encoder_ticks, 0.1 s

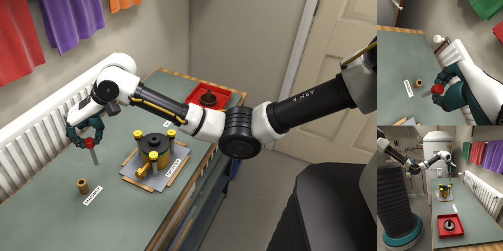R joints 39 11 78 20 -81 -16, 623 -284 207, 1 0 -100, 97 26 1, 18, tips 15 31 124, 24 64 125, 6 64 125, -10 42 57, -22 41 52. Torso joints 447. Base. Camera 336 234 756, 3 -74 -67, -100 -6 2
2487,2173,2935,2275,1131,1867,18,15,31,124,24,64,125,6,64,125,-10,42,57,-22,41,52,447,0,0,2048

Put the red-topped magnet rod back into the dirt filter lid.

2401,2268,3103,2369,1056,1915,4,17,48,118,22,55,122,6,55,122,-10,42,56,-22,42,51,447,0,0,2048
